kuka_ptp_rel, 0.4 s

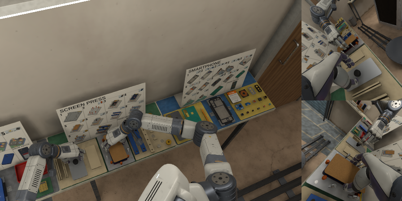R joints 53 26 -73 85 83 -56 -42, 503 7 48, 0 2 -100, 0 100 2, 71, tips 14 3 124, 24 88 125, 7 89 125, -10 42 59, -22 41 54. L joints 38 46 -46 89 91 -72 -67, 504 213 65, 1 -2 -100, 0 100 -2, 42, tips 15 -18 125, 24 -75 125, 7 -76 125, -10 -40 66, -21 -39 59. Torso joints 814. Base. Camera -12 158 1404, 44 -27 -86, -40 -91 8

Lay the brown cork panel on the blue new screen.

R: PTP_REL {A1 -0.10, A2 -0.02, A3 -0.01, A4 -0.13, A5 0.00, A6 0.09, A7 -0.16}
R: GRIP(55.7)
R: SET_thumb({thumb_x 1.1, thumb_y 0.0, thumb_z -0.2})
R: SET_middle({middle_x 0.1, middle_y -1.2, middle_z -0.9})
L: PTP_REL {A1 -0.06, A2 0.00, A3 0.02, A4 0.04, A5 -0.04, A6 0.02, A7 0.01}
L: GRIP(42.5)
